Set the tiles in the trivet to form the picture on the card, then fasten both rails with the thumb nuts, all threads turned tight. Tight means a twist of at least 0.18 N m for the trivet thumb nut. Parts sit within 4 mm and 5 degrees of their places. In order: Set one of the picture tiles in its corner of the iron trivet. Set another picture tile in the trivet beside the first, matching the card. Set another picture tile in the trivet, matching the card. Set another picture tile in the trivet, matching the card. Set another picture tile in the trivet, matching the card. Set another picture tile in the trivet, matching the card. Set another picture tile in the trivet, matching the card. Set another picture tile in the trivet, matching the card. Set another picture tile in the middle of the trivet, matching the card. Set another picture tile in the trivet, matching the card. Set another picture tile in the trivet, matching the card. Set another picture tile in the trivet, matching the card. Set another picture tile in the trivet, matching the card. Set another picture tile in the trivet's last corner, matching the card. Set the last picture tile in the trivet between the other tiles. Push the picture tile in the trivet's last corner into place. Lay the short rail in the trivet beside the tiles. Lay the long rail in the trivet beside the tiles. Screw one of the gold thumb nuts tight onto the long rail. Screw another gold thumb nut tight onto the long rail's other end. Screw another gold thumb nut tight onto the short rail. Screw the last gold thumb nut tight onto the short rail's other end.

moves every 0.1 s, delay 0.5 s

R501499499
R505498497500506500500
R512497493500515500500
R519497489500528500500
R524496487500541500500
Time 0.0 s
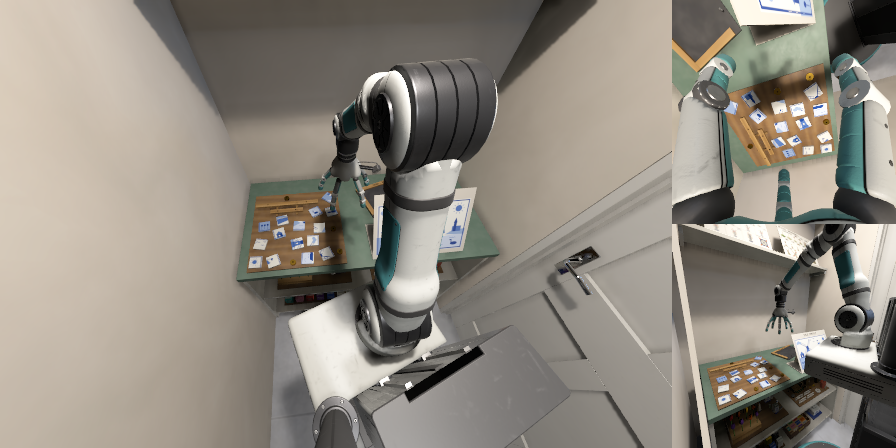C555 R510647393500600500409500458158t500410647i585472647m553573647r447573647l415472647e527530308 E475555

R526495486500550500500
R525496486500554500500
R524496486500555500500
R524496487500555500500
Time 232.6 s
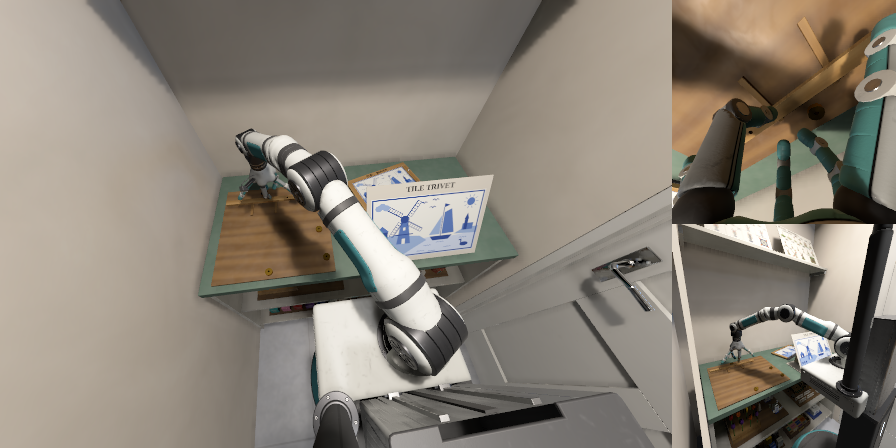C556 R427674410500600506489494599036t500474646i613463629m515521646r485521646l388464629e492582332 E492556

hold
hold
hold
hold
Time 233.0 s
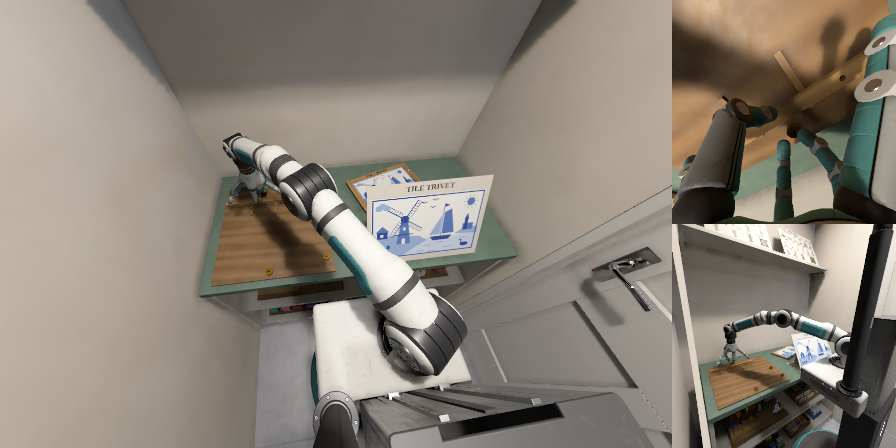C556 R421676409499600507486493599036t500474646i613463629m515521646r485521646l388464629e489587331 E492556

R502498499
R503498499
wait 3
R505508500
R509516501
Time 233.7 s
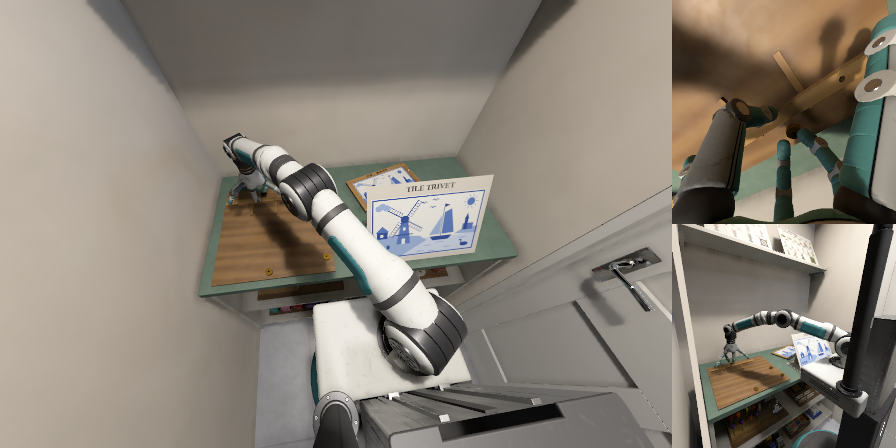C556 R421676409499600507486493599036t500474646i613463629m515521646r485521646l388464629e489587331 E492556

R508517500
R504512499500500500500t500501500m500499500r501500500
R501507499t500505500m498496500r502497500
R501504499
Rt500505500m497496500r502497500
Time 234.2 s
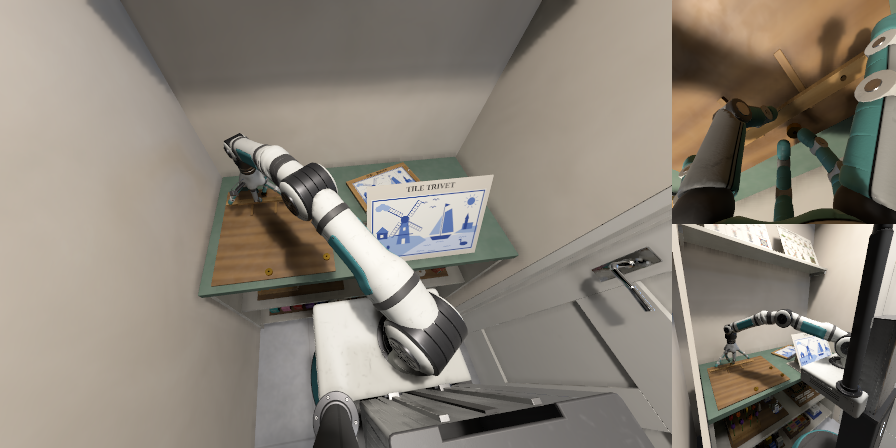C556 R423679409499600507486493599036t500474646i613463629m515521646r485521646l388464629e489587332 E492556

R501500499t500505500m497496500r503497500
Rt500505500m497496500r503497500
Rt500499500m497496500r503497500
Rt500499500m501500500r502496500
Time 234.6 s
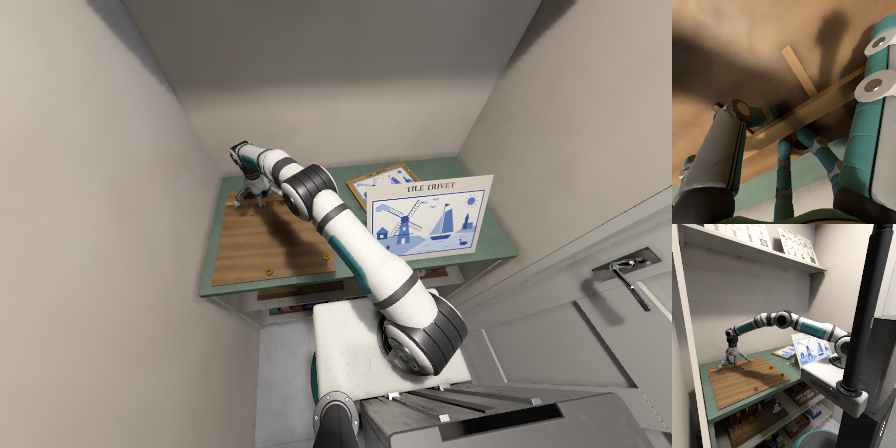C556 R424684409499600507486493599032t500477646i613463629m514520646r486520646l388464629e489589333 E492556

Rt500505498m498497498r501498499l500500501
Rt500511495i495502504m496494496r502496497l502500502
Rt500515492i494502505m493490494r505493495l506502505
R502496499i494502505r505491495l506502505
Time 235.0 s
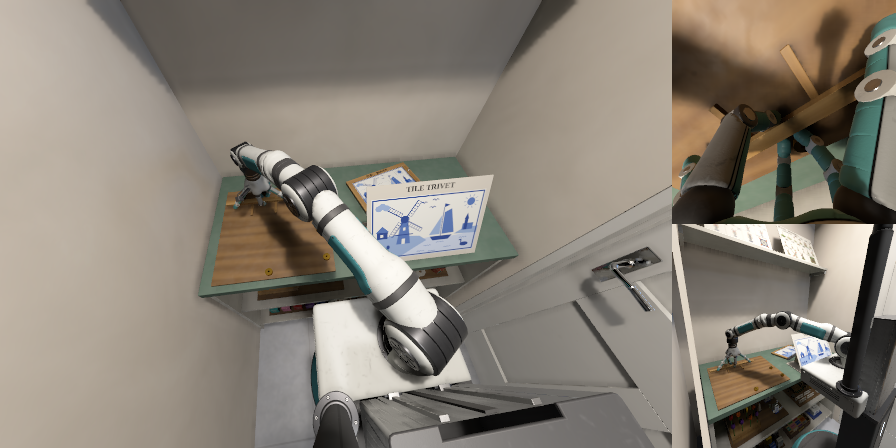C556 R424685409499600507486493599024t500481647i613463629m511516647r488517647l388464629e489589333 E492556

R502492499i494502505m495489494l506502505
R501484499t500512494i494502505r504491495l506502505
R501481499i494502504l506502505
R501485499i494502504l506502504
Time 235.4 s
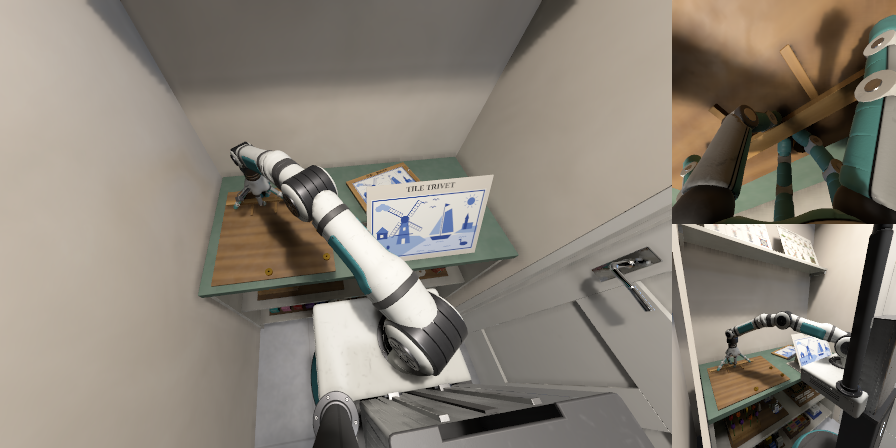C556 R424685409499600507486493599021t500482646i609464632m510516646r490516646l390464631e489589333 E492556

Rt500513493i494502504l506502504
Ri493502504m496490495l507502504
Ri493502504l507502504
R502498499i493502504r503491496l507502504
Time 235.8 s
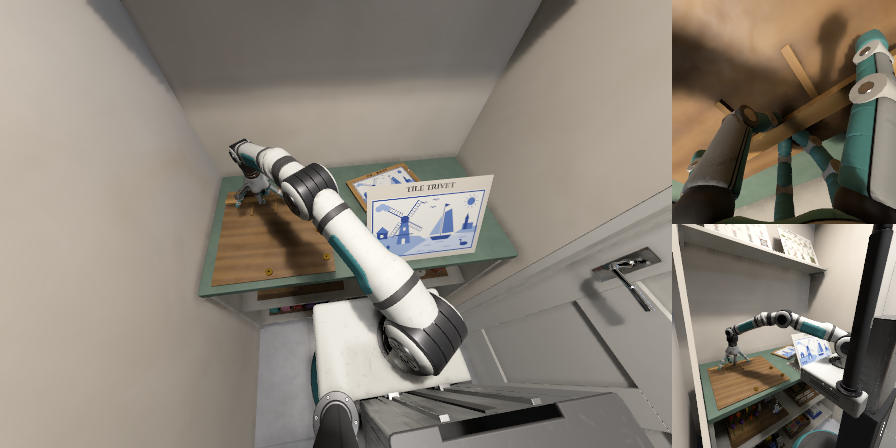C556 R424680409499600507486493599020t500482646i603467637m510515646r490515646l397466637e490586332 E492556

R506495499i494502503l506502503
R513492499
R527492500
R541494500500499500500
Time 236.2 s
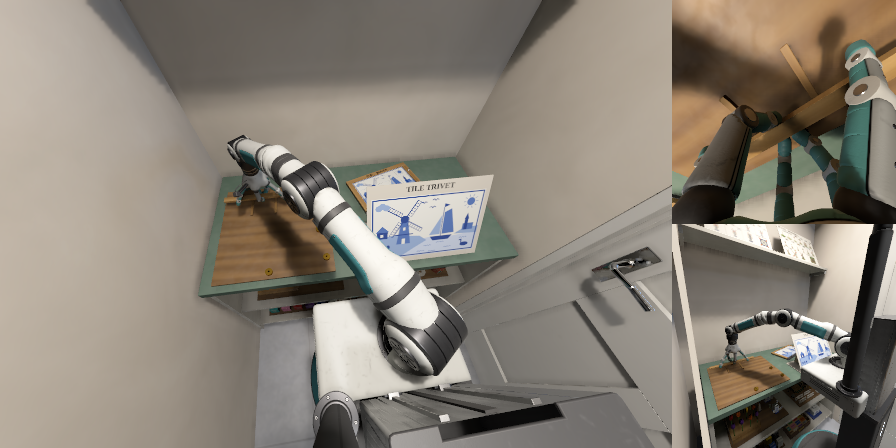C556 R424678409499600507486493599020t500482646i595469642m510515646r490515645l404469642e490586332 E492556

R553495500499497500500
R561497499499497500500
R565498499499497500500m497489495l501500500
R566498499499496500500
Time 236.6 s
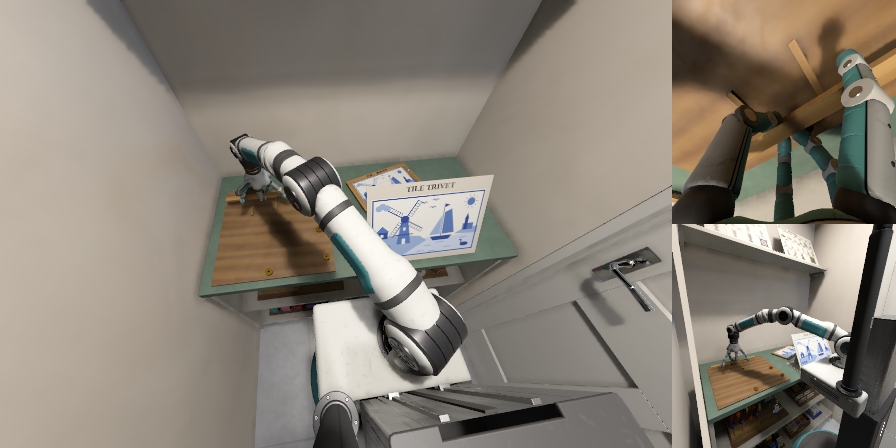C556 R430677410499600507486493599020t500482646i589471645m510515646r490515646l410471645e493579332 E492556

R566498500500496499500
R565498500500496499500
R565498499499496499500
R565499499499495499500
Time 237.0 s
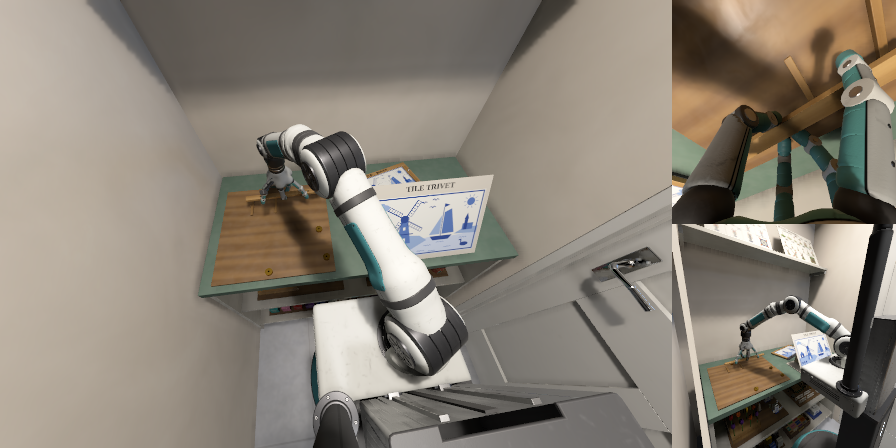C556 R455676410498600506481494598020t500482646i589471645m510515646r490515646l410471645e505564331 E492556

R565499500499495499500
R565499500499496500500
R565499499499496500500m497489495r502491496
R565498499500496499500
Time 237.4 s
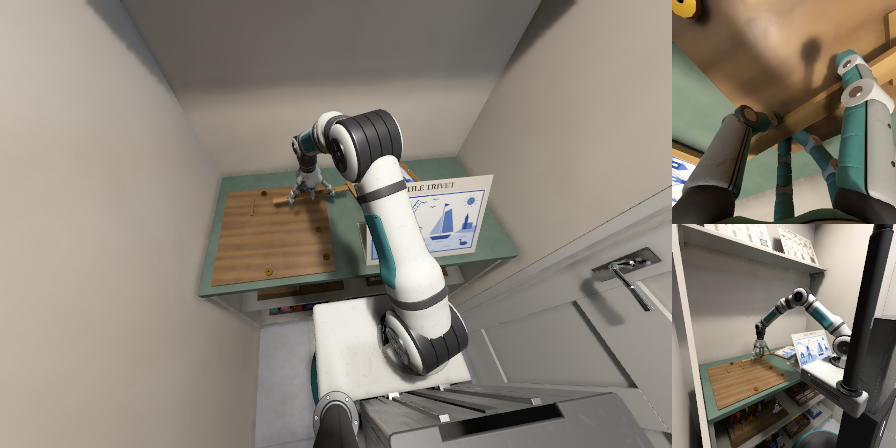C556 R483676410498600505475494597020t500482646i589471645m510515646r490515646l411471645e518555330 E492556

R565498500500496499500
R565499500499495499500
R565500499499496499500
R565500499500497499500
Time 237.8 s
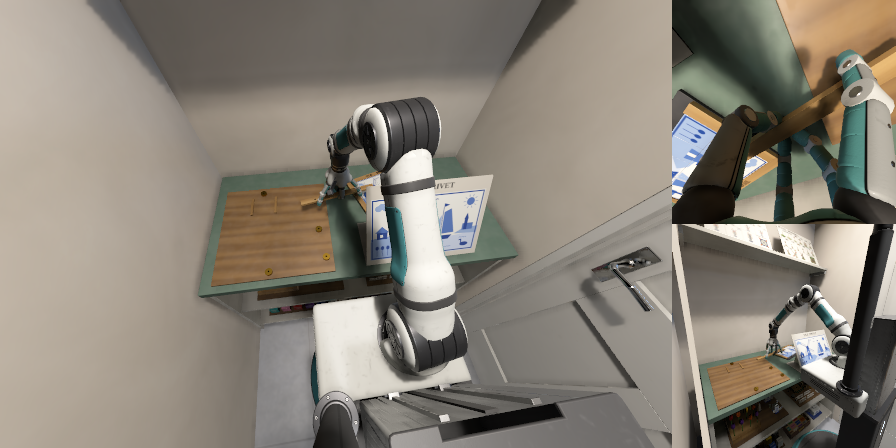C556 R511676410498600504468496595020t500482646i589471645m510515646r490515646l411471645e531550329 E492556

R564500500500497499500
R561500500499497499500
R549501499499497499500
R535502499
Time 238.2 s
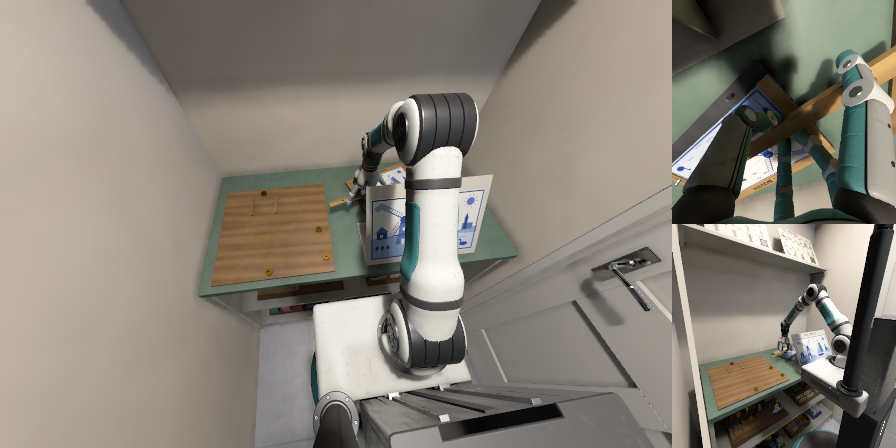C556 R539676411498600503462497592020t500482646i589471645m511515646r490515646l411471645e543549329 E492556

R520503499
R511504499
R504503500m498489495r501490496
hold
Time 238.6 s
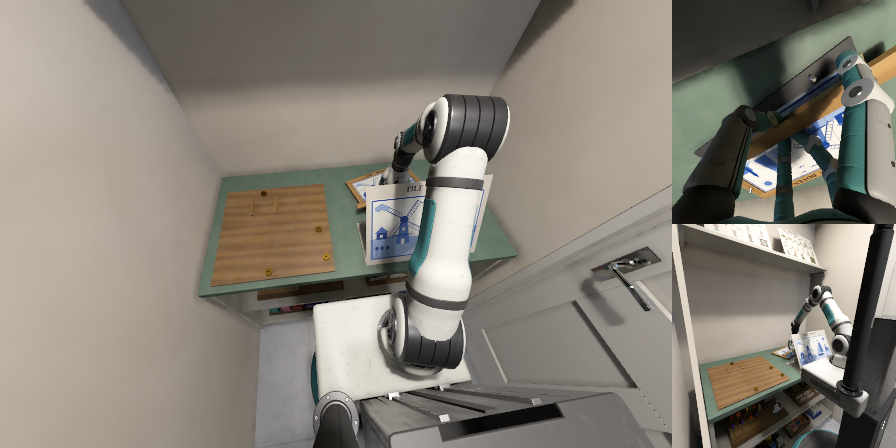C556 R564676411498600502458498591020t500482646i589471645m511515646r490515646l411471645e554550330 E492556

hold
R500498499
hold
hold
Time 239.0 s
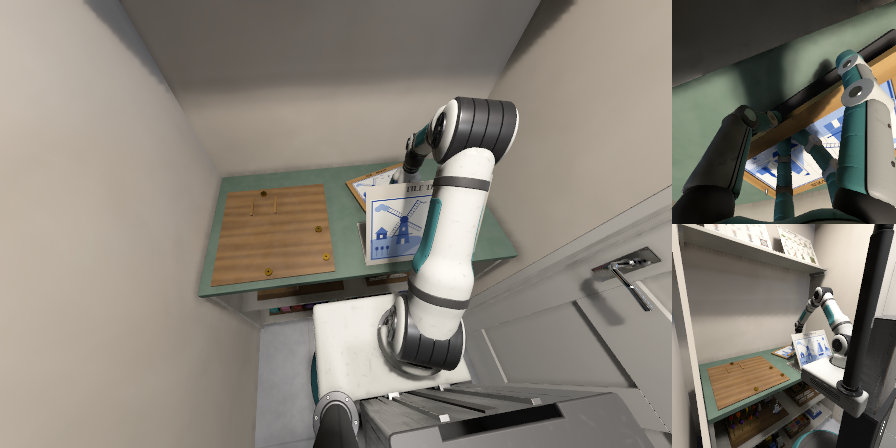C556 R570678411499600502457498590020t500482646i589471645m511515646r490515646l411471645e556552331 E492556

hold
R499499499
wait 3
R500501499
R500503499501499501500
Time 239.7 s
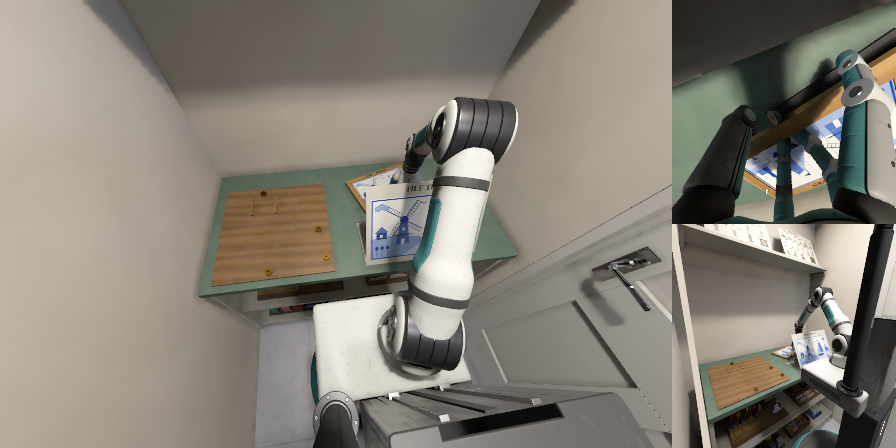C556 R570678411499600502457498590020t500482646i589471645m511515646r489515646l411471645e556552331 E492556

R500504500
R501504500
R500504500
R500503500
R499501499
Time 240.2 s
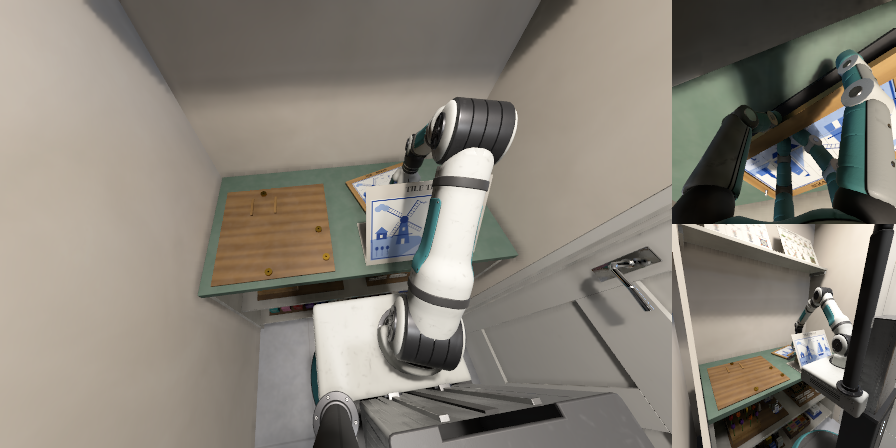C556 R570679411499600502457497590020t500482646i589471645m511515646r489515646l411471645e556552331 E492556

R499500498
R499500497
R500500497
R502500498
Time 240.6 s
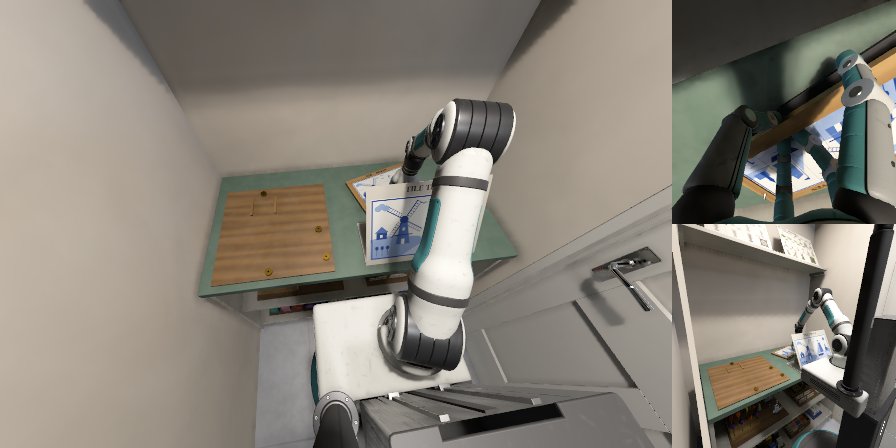C556 R570681411498600503457497590020t500482646i589471645m511515646r489515646l411471645e557553332 E492556

R503501499m499488495
R503500501
R502500501
R501500501
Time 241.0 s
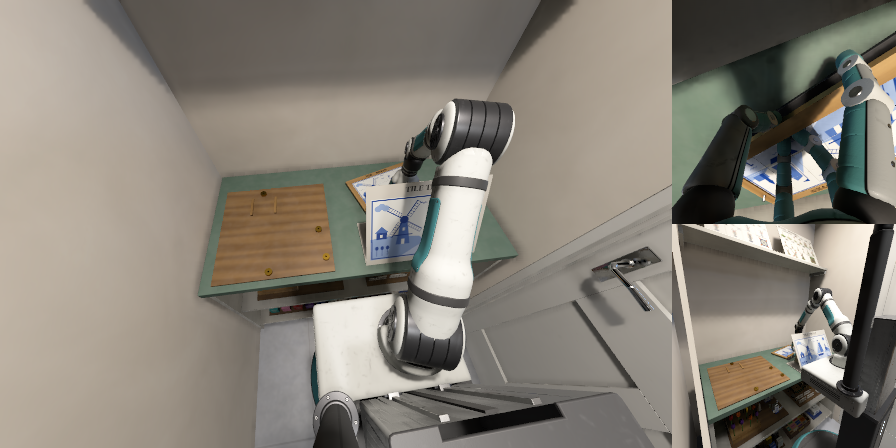C556 R570681411498600503457497590020t500482646i589471645m511515646r489515646l411471645e557553332 E492556

R500500501
R499500501
R499500501
R499499501
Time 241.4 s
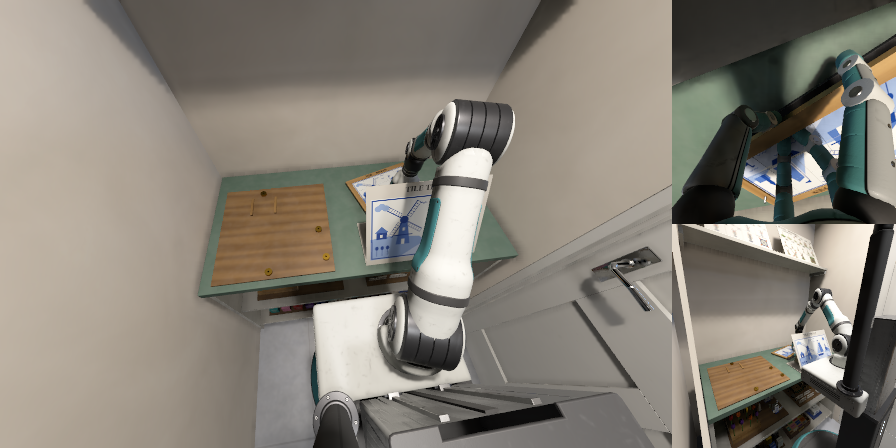C556 R570682411498600503457497590020t500482647i589471645m511514646r490514646l411471645e557553333 E492556

R499499501
R500500500t501515492m499490496r500492497
R500500499
R501500498
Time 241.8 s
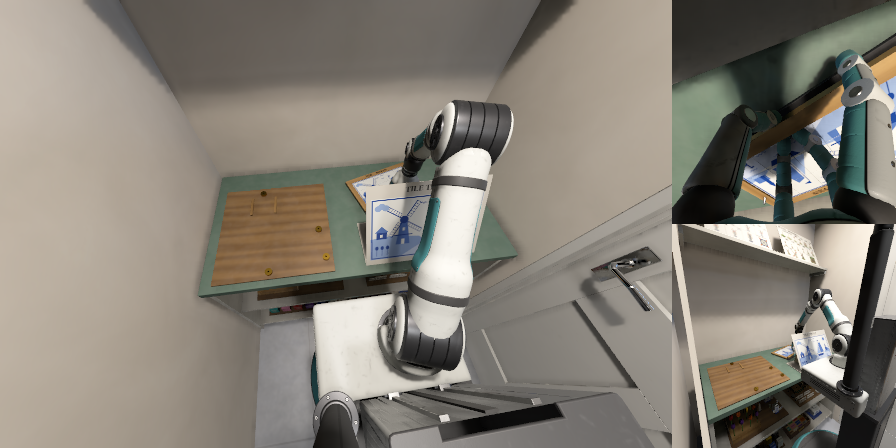C556 R570682411498600502457497590020t500481647i589471645m511514646r490514645l411471645e557554333 E492556

R501499497
R501499497
hold
hold
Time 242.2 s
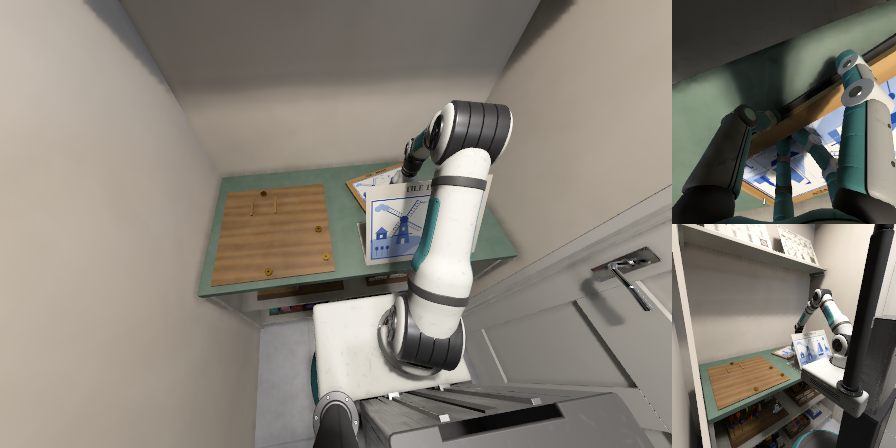C556 R570683411498600503457497590020t500481647i589471645m511513646r489514646l411471645e557554333 E492556

hold
hold
hold
hold
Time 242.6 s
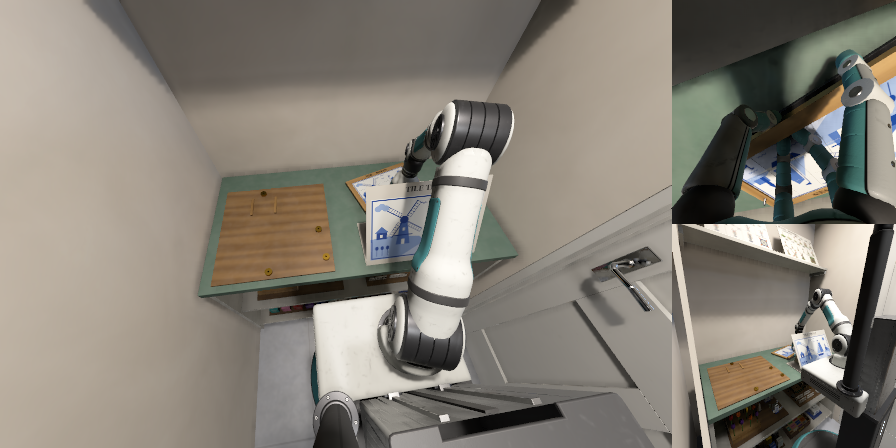C556 R570683411498600503457497590020t500481647i589471645m511514646r489514646l411471645e557554333 E492556

R501500498
hold
Rt501516491r501492496
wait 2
Rt500510495m499493497r500494497
Rt500502499m500498499r500498499
R500498499t500499500m501500500r499500500
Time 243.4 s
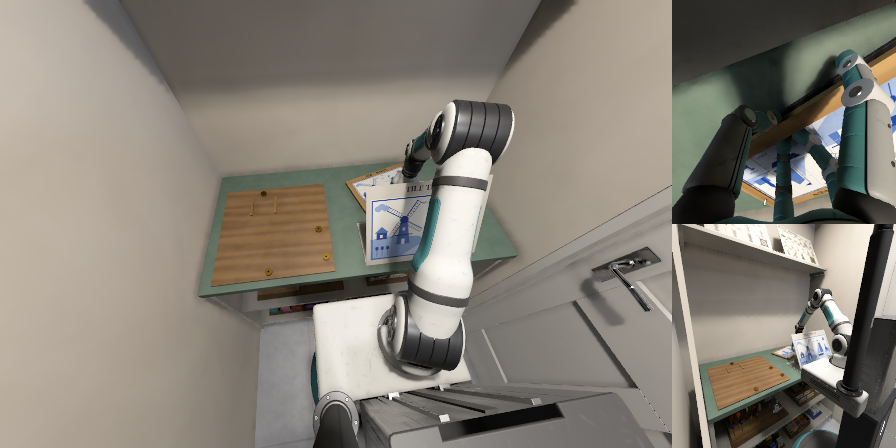C556 R570683411498600503457497590020t500481647i589471645m511514646r489514646l411471645e557554333 E492556

Rt500499500m501500500
Rt500499500m501500500r499500500
Rt500499500r499500500
Rt500496500i502500499m503503500r497503500l498500499
Rt500494499i511497494m505505499r495505500l490497495
Ri513496492m505506499r495506500l484495491
Rt500498500i513496492m503503500r498503501
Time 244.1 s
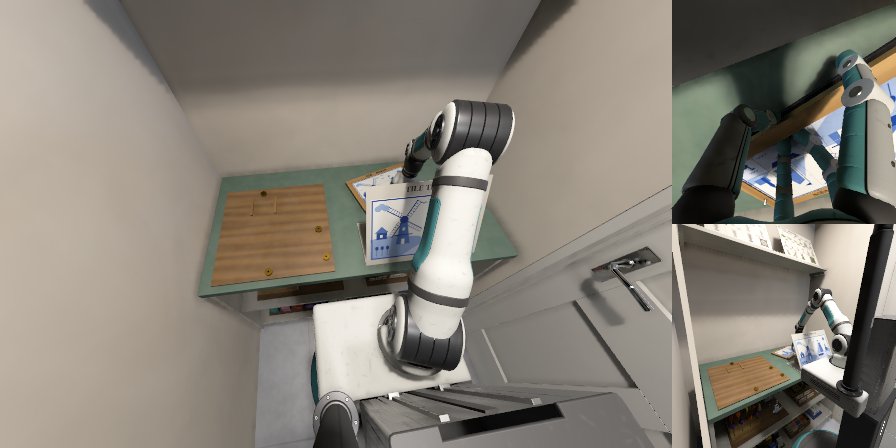C556 R570683410498600503457497590024t500480647i589471645m511516647r489516646l411471645e557553333 E492556

Ri511496492m501501500l486496490
R501498499i509497494m499500500l491497492
R501496499i507498494r501499500l493498494
R500494499i506498495
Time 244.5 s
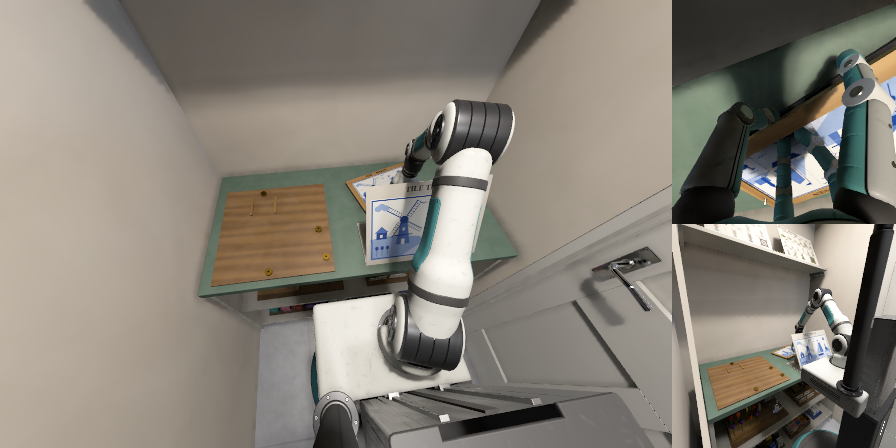C556 R570683410498600503457497590033t500475646i594469642m514519646r486519646l406469642e557553333 E492556

R500491499
R500488499
R500488499
R500493499
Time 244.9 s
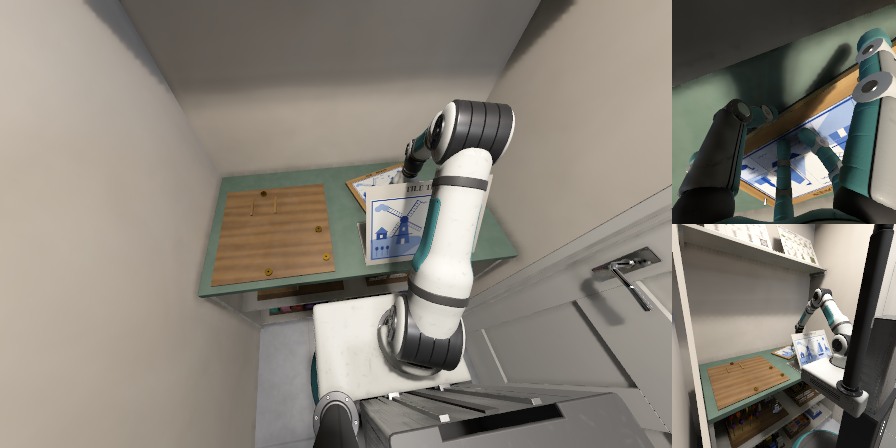C556 R571682410498600503457497590037t500474647i609465633m516522646r484521647l390465632e557553332 E492556

hold
hold
Rt500498500i499500501m501500501r499501500
Rt500487504i495502505m507510504r493510504l505501504
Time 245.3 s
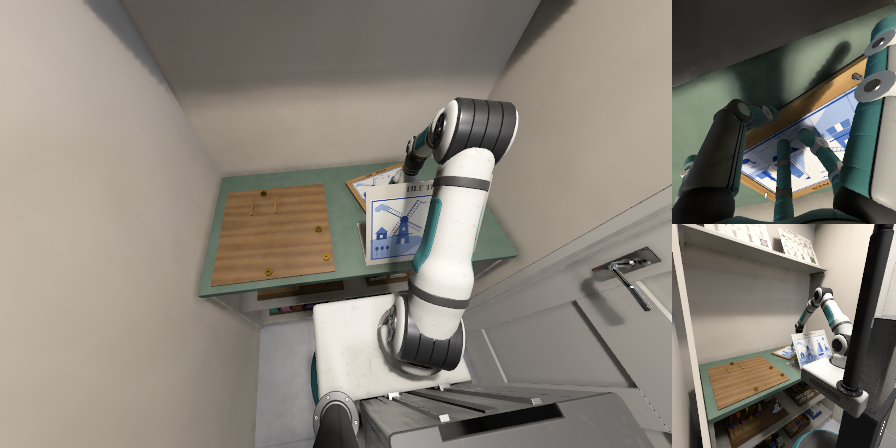C556 R570679410498600503457497590036t500474647i613463629m515522646r485521647l388464629e557551331 E492556

Rt500466506i486505511m520527506r480528506l514504511
Rt500451503i478507515m531542502r469543502l522507515
Rt500453497i477507513m530542496r470542496l522507513
Rt500467494m521528494r480528493
Rm510514495r490514495
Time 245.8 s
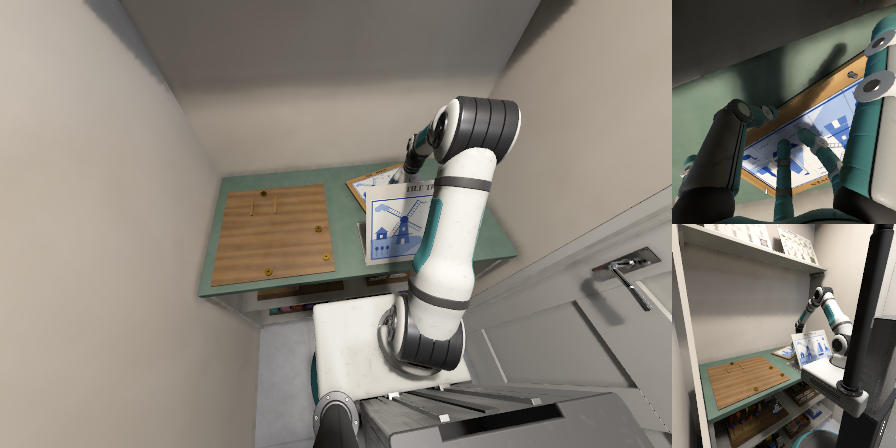C556 R570678410498600503457497590038t500473647i613463629m516522647r484521647l388464630e557551330 E492556

hold
Rt500498499
R499497499t500507500i497501501m499499500r501498500l503501501
R496493499t500511500i494502501m497495500r504495500l507502501
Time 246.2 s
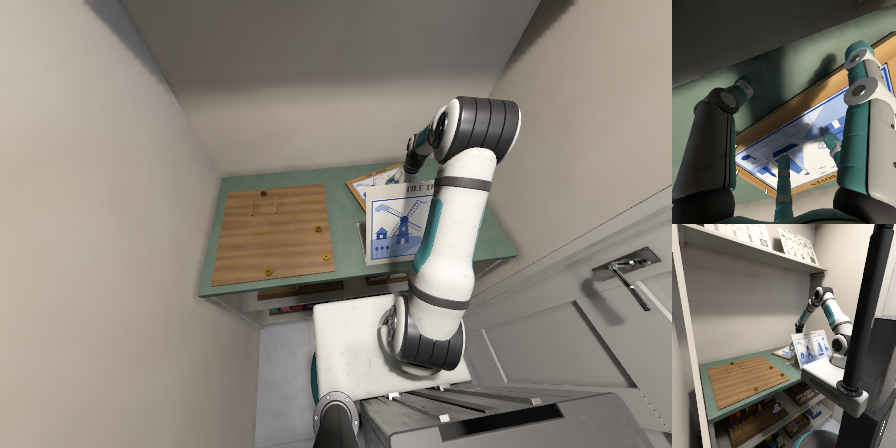C556 R570678410498600503457497590143t500421650i590471645m547564650r453564650l410470644e557551330 E492556

R489490499t500511499i491503500m495493500r505492500l510503500
R475491499t500508500i490504500m494492500r506492500l511504500
R460494500499500499500t500506499i490503499m494492499r506492499l510503499
R447496500t500505500i491503500m494492500r506492500l509503500
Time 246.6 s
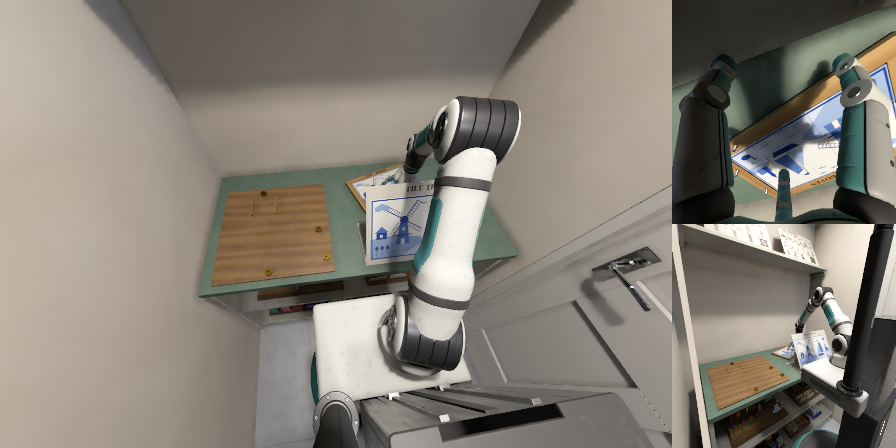C556 R570678410498600503457497590158t500410647i586472646m553573647r447573647l414472646e556551330 E492556

R440497499t500504500i490503500m494492500r506492500l510503500
R438498496t500505500i490503500m494491500r506491500l510504500
R438499491t500506500i489504500m493491500r507491500l511504500
R440499485t500507500i489504500m494491500r506491500l511504500
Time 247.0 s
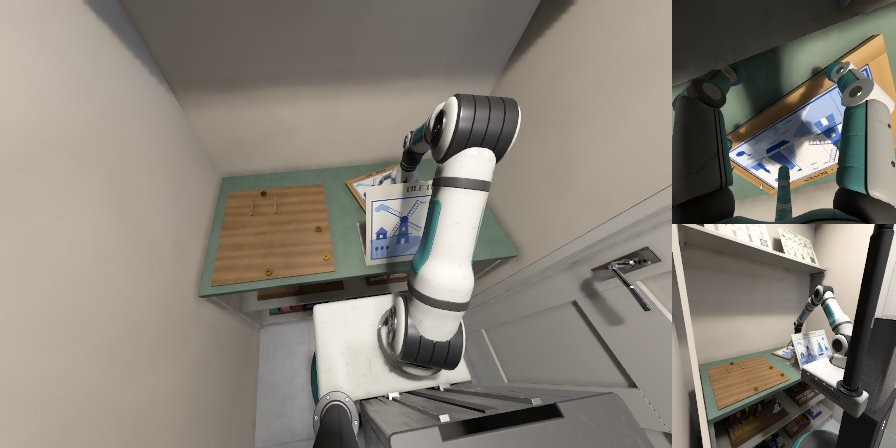C556 R562674410499600503457497590141t500423647i575476647m547564647r454564647l426476647e551549329 E492556

R442499479499500501500t500508500i489504500m494491500r506491500l511504500
R445499472t500508500i489503500m493491500r507491500l511504500
R448499466t500508500i489503500m493491500r507491500l511504500
R452499460499500500500t500508500i489503500m493491500r507490500l512503500
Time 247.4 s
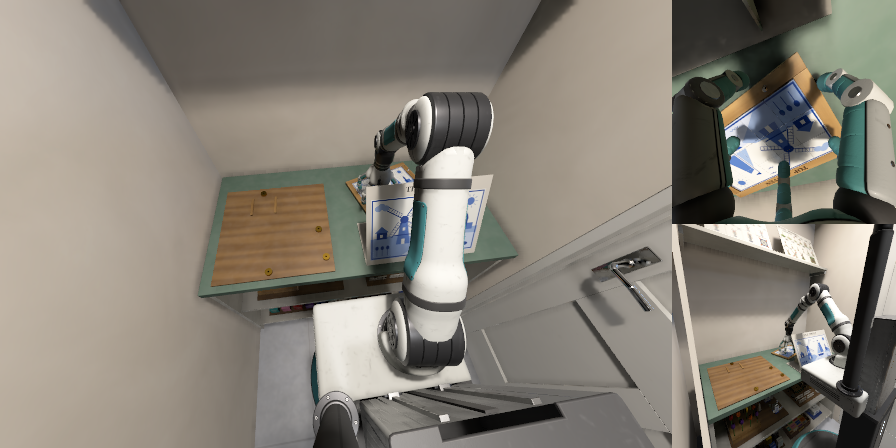C556 R536674409500600502457498590120t500430647i563479647m539554647r461554647l437480647e540547328 E492556

R456500456t500509500i489504500m493490500r507490500l512503500
R459502456t500510500i488504500m493490500r507490500l512503500
R463504459t500511500i488504500m493490500r507490500l511504500
R472507469t500511500i490503500m493490500r507491500l505502500
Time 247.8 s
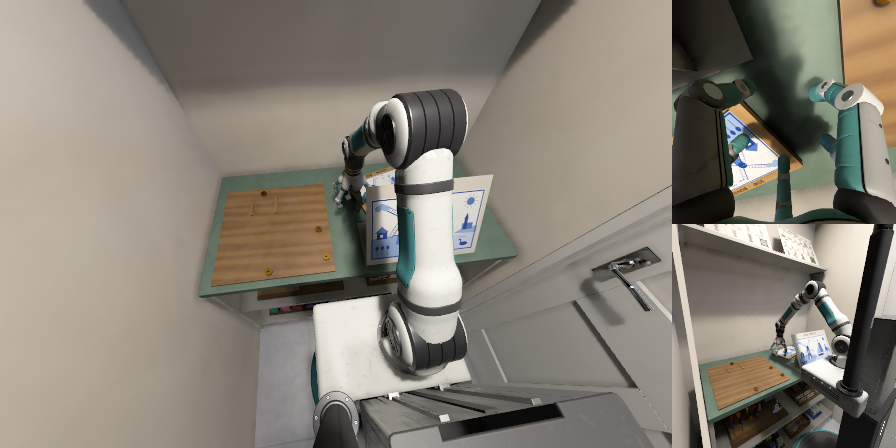C556 R511674399500600501457499590096t500439647i550484647m532543647r469543647l450484647e530544322 E492556

R483509480t500511500i495502500m496495500r504495500l505502500
R493510490t500511500i496501500m497496500r503497500l504501500
R498509496t500511500
R501505499t500503499i494502498m496495498r504495498l506502498
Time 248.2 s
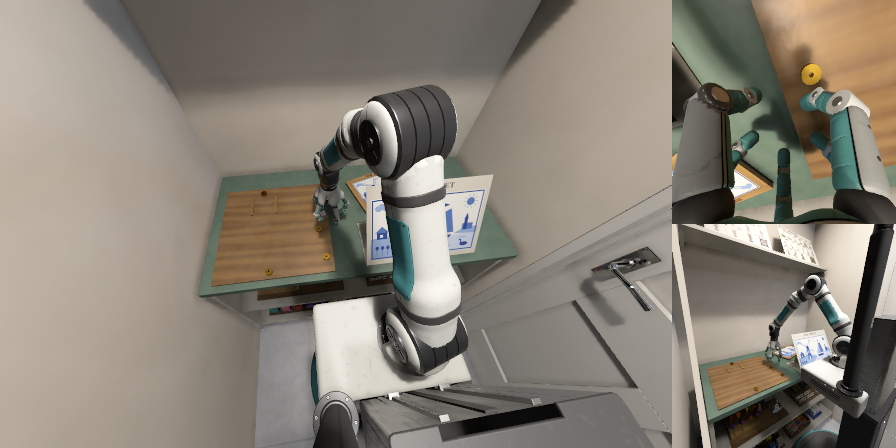C556 R492675381501600501457500590070t500451647i537488647m524532647r477532647l464488647e523540314 E492556

Rt500501500i499500500m499499500r500499500l501500500
Rt500502500
hold
Ri501500500m501501500r499501500l499500500
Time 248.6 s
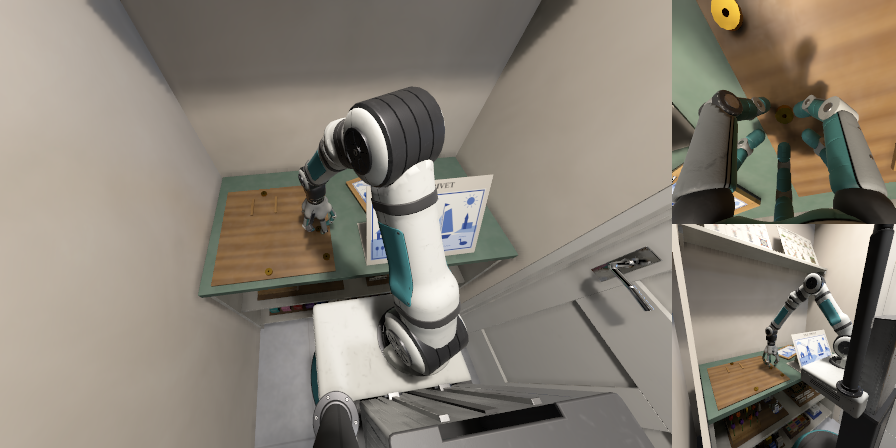C556 R485679373500600500457500590049t500464647i530490647m518525647r482525647l470490647e520541313 E492556

hold
R501498500
hold
R501499500
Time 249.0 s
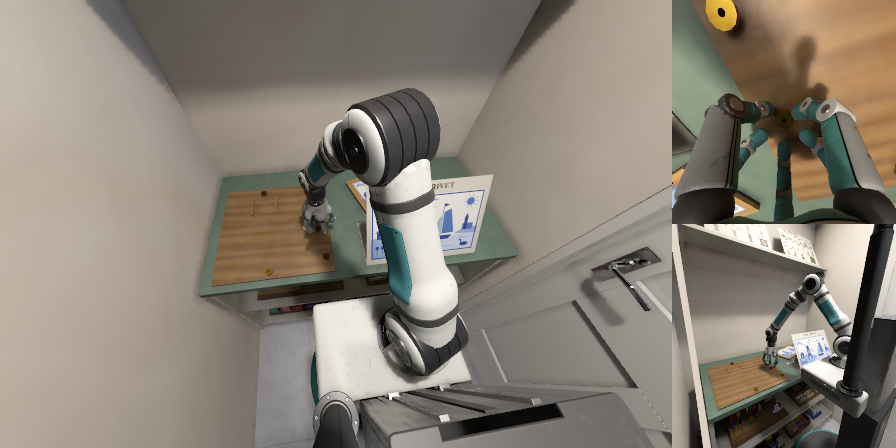C556 R485680373500600500457500590044t500468647i528491647m517523647r483523647l472491647e520541314 E492556

hold
hold
R501505499
R501510499
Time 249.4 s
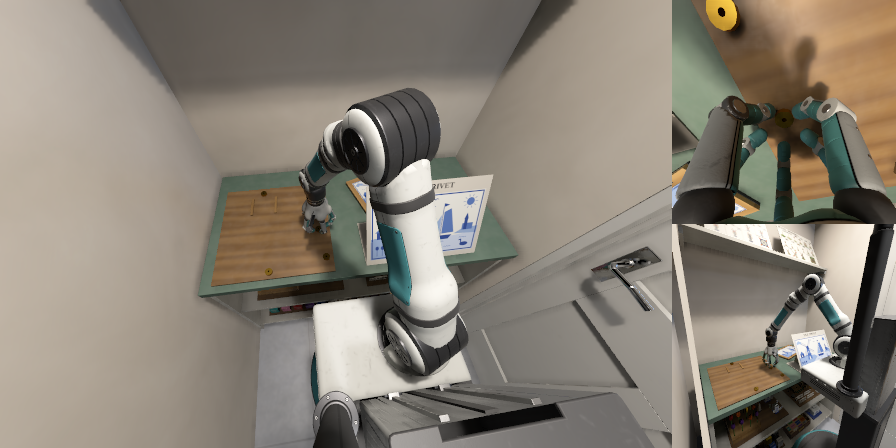C556 R485680373500600500457500590044t500470647i528491647m518524647r482524647l472491646e520541314 E492556

R501511500
R501508500t500502500i498501500m499498500r501499500l501501500
R501505499t500505500i495502500m497496500r503496500l504502500
R501503499t500505500m497496500
Rt500505500i495502500m497496500r503496500l505501500
Rt500505500i495502500m497496500r503496500l505501500
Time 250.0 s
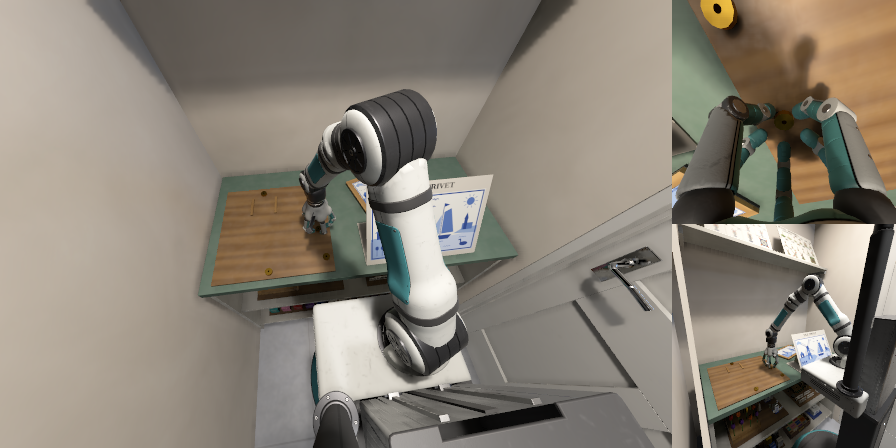C556 R485683373500600500457500590044t500470647i528491647m518524647r482524647l472491646e518543316 E492556

Rt500505500i495501500m497496500r503496500l505501500
Rt500505500i495501500m497496500r503496500l505502500
Rt500505500i494501500m497495500r503495500l505502500
Ri494502500m497495500r503495500l505502500
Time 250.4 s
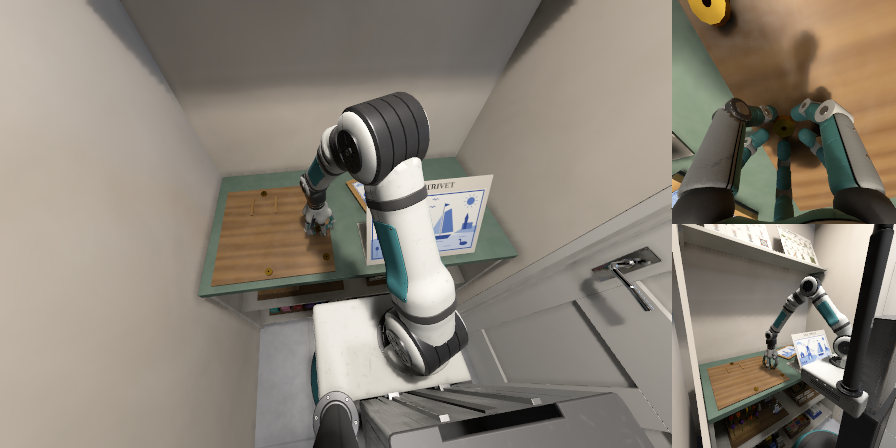C556 R485685374500600500457500590036t500475647i524492647m515521647r485521647l475492647e518544317 E492556

Rt500500499i499500499m499499499r504495499l501500499
Rt500504498i495501497m497496497r503497498l504501498
Rt500508496i489503494m493491494r506493495l510503495
R501499499t500512494i484505491m491487492r508489492l514505492
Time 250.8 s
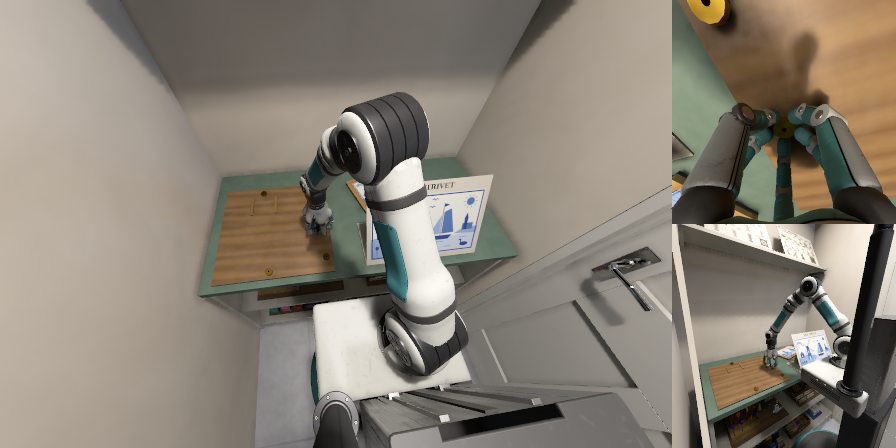C556 R485685374500600500457500590025t500480647i520494647m512517647r488517647l480494647e518544317 E492556

Rt500510496i487504493m492489494r507491494l511504494
Rt500509496
Ri487503494
hold
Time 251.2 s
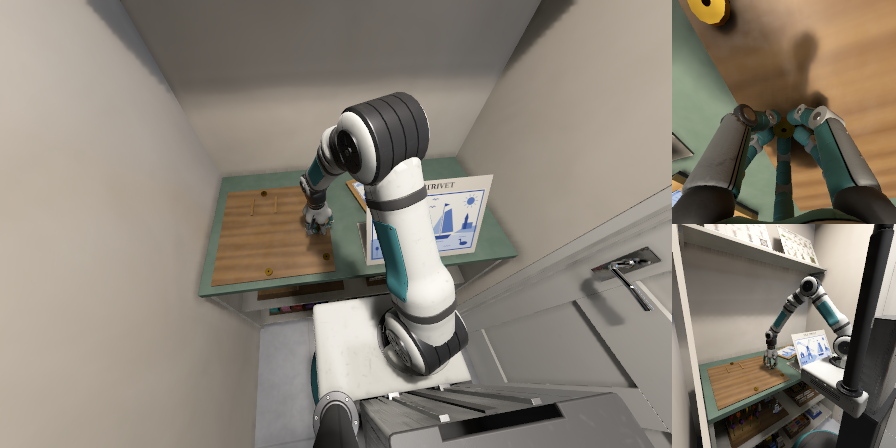C556 R485685374500600500457500590022t500481647i518494647m511516647r489514647l482494647e518544317 E492556

hold
R501492499
R503484501
R512478507500502500500
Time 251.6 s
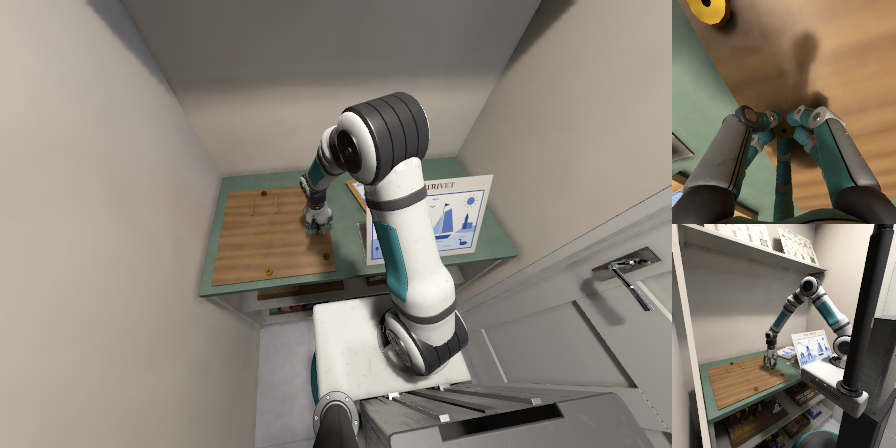C556 R485685373500600500457500590021t500482647i518495647m511515647r489514647l482494646e518544317 E492556

R524476515500504500500
R538481525500507500500
R549488532500509500500
R554495535500509500500
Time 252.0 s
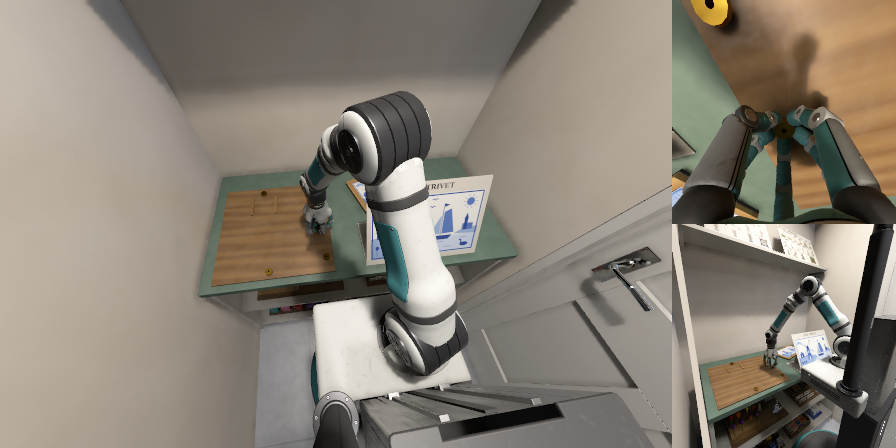C556 R486682374500600500457500590021t500482647i518495647m511515647r490514647l482494646e519543315 E492556

R555498534500510500500t500510495i485503492m492488492r508490493l512505494
R557499530500511499500t500511494i484503491m491487491r509489492l513505493
R559499526500511499500t500512493i482504490m490485490r509487491l514505492
R560499518501510499500t500512494m490486491
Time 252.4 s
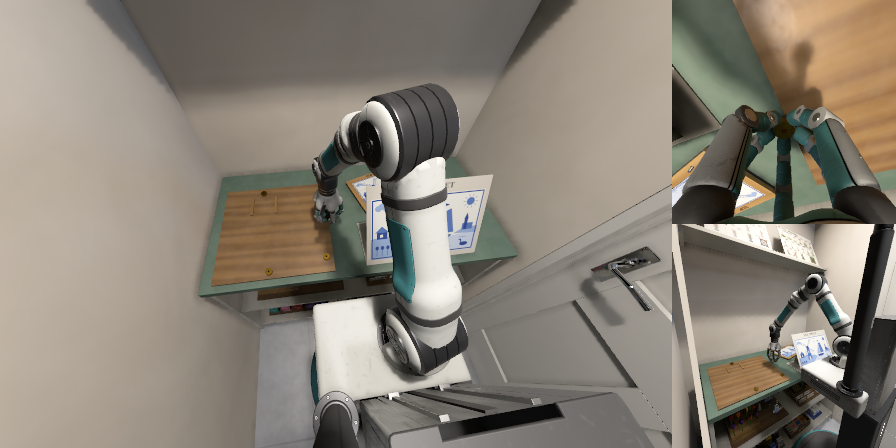C556 R500674384500600500466500594021t500482647i518495647m511515647r490514647l482494646e527541316 E492556

R559500508501508499500
R548501501500506500500
R535502498500505500500
R521504499t500510495i485503492m491489493r508490493l512505494
